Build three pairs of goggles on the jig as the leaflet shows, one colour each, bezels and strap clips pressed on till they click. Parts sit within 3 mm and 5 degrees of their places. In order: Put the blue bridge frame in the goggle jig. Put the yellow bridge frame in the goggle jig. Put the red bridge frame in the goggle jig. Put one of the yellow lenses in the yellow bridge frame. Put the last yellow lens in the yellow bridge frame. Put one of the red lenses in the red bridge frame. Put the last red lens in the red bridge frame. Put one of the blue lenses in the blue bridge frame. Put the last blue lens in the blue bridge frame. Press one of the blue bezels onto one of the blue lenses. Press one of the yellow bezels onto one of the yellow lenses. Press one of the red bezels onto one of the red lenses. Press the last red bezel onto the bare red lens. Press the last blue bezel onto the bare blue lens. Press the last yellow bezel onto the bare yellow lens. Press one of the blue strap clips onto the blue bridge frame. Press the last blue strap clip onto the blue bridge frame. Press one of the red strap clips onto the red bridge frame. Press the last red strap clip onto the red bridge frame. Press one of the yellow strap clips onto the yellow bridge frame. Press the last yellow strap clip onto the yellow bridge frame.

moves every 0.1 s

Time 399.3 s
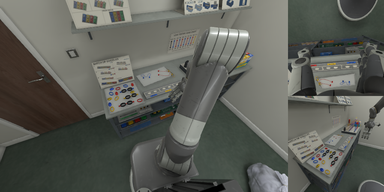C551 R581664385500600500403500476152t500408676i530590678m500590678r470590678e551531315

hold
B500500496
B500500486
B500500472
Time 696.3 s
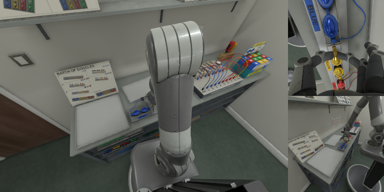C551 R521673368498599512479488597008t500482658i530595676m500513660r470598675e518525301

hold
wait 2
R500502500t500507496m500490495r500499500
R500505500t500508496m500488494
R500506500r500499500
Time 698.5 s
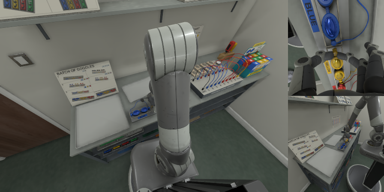C551 R521676368498599512479488597007t500482659i530595676m500512660r470595677e517526304

hold
hold
R500501500
R500502500t500503501i500507497m500497501r500508496
R500502500t500485512i500520489m500516512r500520488
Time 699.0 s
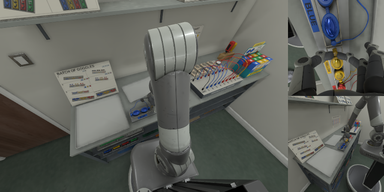C551 R521677368498599512480488597007t500482659i530596676m500512661r470596676e517526305

Rt500474514i500522486m500530515r500521487
Rt500472513i500520486m500530512r500516489
R500499501i500513489m500536511r500513490
R500490503m500540510r500510492
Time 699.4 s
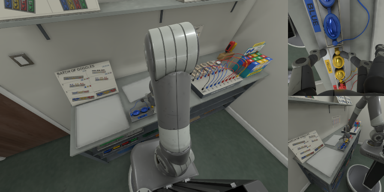C551 R521676368498599512479487597053t500456674i530621660m500533674r470618662e517526304

R500479502i500504497m500521504
R500465498m500499500
R501458498m500491499
R502455496m500492499
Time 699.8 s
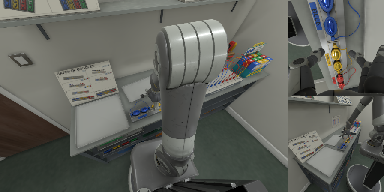C551 R521662367497599513480487597074t500452675i530625656m500550678r470625657e523521291

R503456493
R505463488
R507472484
R507483484
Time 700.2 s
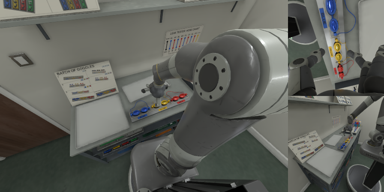C551 R523645362497599513479487597070t500453675i530625657m500546677r470625657e538518275

R506493486
R503499492
hold
hold
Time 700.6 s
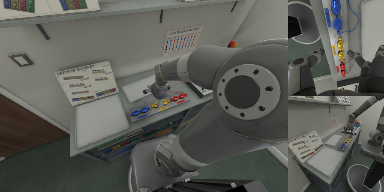C551 R525644359498599512480488597070t500453675i530625657m500546677r470625657e542518271

hold
hold
hold
hold
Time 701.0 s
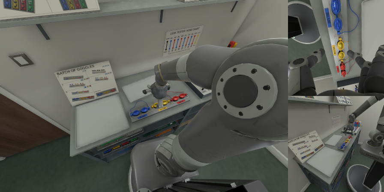C551 R525644359498599512480488597070t500453675i530625657m500546677r470625657e542518271

hold
hold
hold
hold
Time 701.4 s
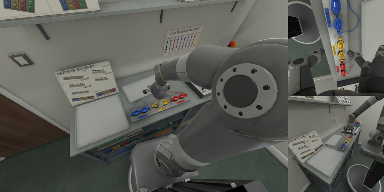C551 R525644359498599512480488597070t500453675i530625657m500546677r470625657e542518271

done
